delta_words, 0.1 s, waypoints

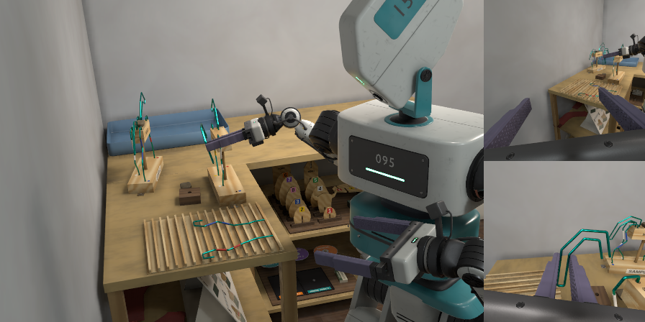R -139 589 1618, -96 26 -6, -3 13 99, 19. L 152 551 942, -74 15 65, 65 -8 76, 128. Base. Camera 1639, -3 37 93, 100 7 0

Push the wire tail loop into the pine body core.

R right 49 up 22 away 44 tipnear 7 ccw 4 tipleft 10 close 18 L left 1 B499500500
